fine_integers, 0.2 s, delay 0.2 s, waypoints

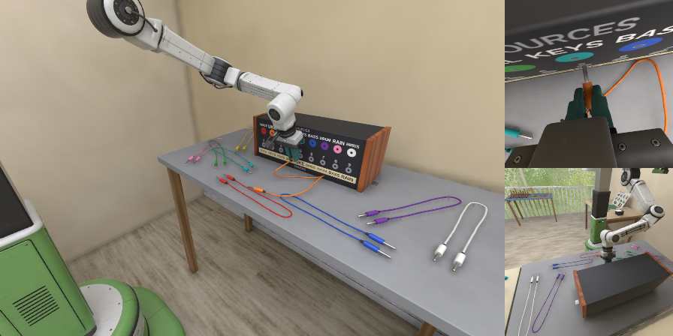R 730 -339 919, 41 -2 -91, -6 -100 0, 12. Base. Camera 4 -770 1289, 67 60 -45, 66 -75 -3
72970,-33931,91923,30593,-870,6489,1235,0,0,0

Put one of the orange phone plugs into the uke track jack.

73920,-33965,91907,30556,-929,6466,10,29,19,-2
